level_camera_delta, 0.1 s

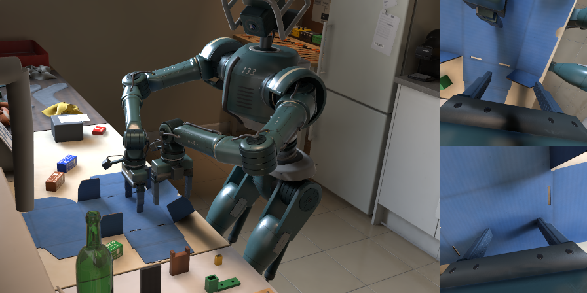R -219 827 1519, 0 100 0, -47 0 88, 96. L -94 748 1410, 1 100 2, 88 -2 48, 89. Base. Camera 1602, 2 38 92, 100 -6 0

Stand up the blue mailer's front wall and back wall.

R501516501501499499501 L479499488498500503499 B500500500
